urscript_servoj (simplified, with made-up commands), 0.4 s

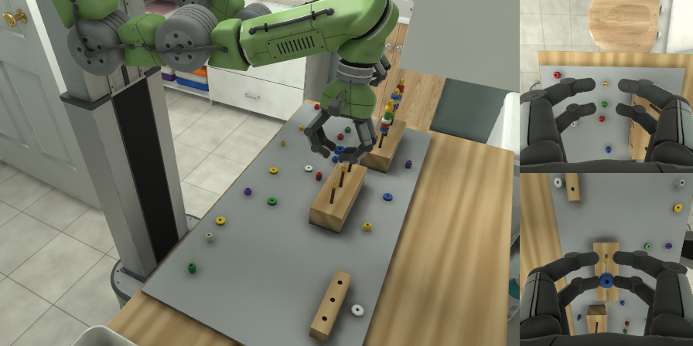R joints -16 11 74 23 112 143 -44, 568 -107 200, 0 -19 -98, -100 0 0, 16, tips 18 -16 131, 18 16 131, -18 16 131, -18 -16 131. L joints 9 -8 60 65 103 146 -75, 499 334 149, 0 29 -96, 100 0 0, 26, tips 18 21 131, 18 -21 131, -18 -21 131, -18 21 131. Torso joints 797. Base. Camera 713 -689 649, -36 68 -64, 88 47 0
right: servoj([-0.2774, 0.1956, 1.2838, 0.4023, 1.9620, 2.4997, -0.7704])
right: rq_move(224)
right: set_thumb([0.018, -0.016, 0.131])
right: set_index([0.018, 0.016, 0.131])
right: set_middle([-0.018, 0.016, 0.131])
right: set_ring([-0.018, -0.016, 0.131])
left: servoj([0.1494, -0.1463, 1.0406, 1.1292, 1.8006, 2.5520, -1.3057])
left: rq_move(203)
left: set_thumb([0.018, 0.021, 0.131])
left: set_index([0.018, -0.021, 0.131])
left: set_middle([-0.018, -0.021, 0.131])
left: set_ring([-0.018, 0.021, 0.131])
set_torso([0.797])
set_base([0.000, 0.000, 0.0000])

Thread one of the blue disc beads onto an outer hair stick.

right: servoj([-0.2771, 0.1866, 1.2385, 0.4382, 1.9896, 2.4634, -0.7397])
right: rq_move(223)
right: set_index([0.018, 0.016, 0.130])
right: set_middle([-0.018, 0.010, 0.128])
right: set_ring([-0.018, -0.010, 0.128])
left: rq_move(202)
set_base([0.000, 0.000, -0.0001])
